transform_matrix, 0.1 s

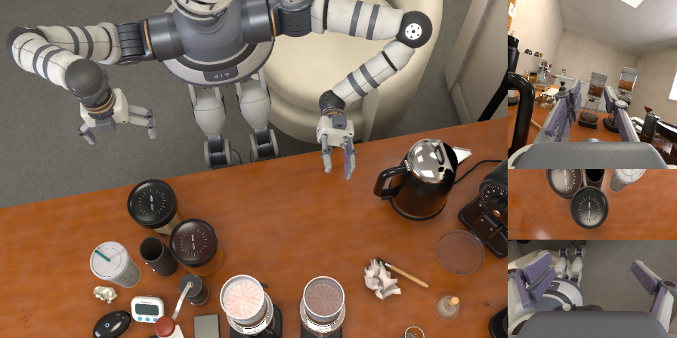R 345 -221 1127, 0 0 -100, 0 -100 0, 120. L 440 243 968, 93 -14 34, -23 -94 26, 39. Camera 968 73 2215, -41 -2 -91, 15 98 -9
right matrix: 1.000 -0.001 0.002 0.345 -0.001 -1.000 0.000 -0.221 0.002 0.000 -1.000 1.127; gripper: 0.120
left matrix: -0.285 -0.233 0.930 0.440 0.319 -0.938 -0.137 0.243 0.904 0.257 0.341 0.968; gripper: 0.039

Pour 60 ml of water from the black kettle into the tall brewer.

right matrix: 1.000 -0.001 0.001 0.345 -0.001 -1.000 0.000 -0.221 0.001 0.000 -1.000 1.127
left matrix: -0.332 0.051 0.942 0.426 0.158 -0.981 0.109 0.289 0.930 0.185 0.318 0.940
